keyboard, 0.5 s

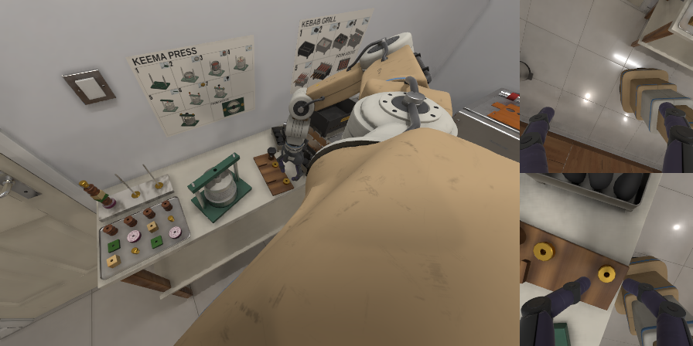R 117 591 460, 0 100 0, 69 0 -73, 39, tips 0 -28 146, 0 28 147. L -508 315 -238, 0 100 0, 56 0 83, 126, tips 0 75 146, 0 -74 147. Base. Head -56 52. Camera 660, 0 79 62, 100 0 0

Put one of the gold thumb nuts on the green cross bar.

R> a3 f35 s4 q1
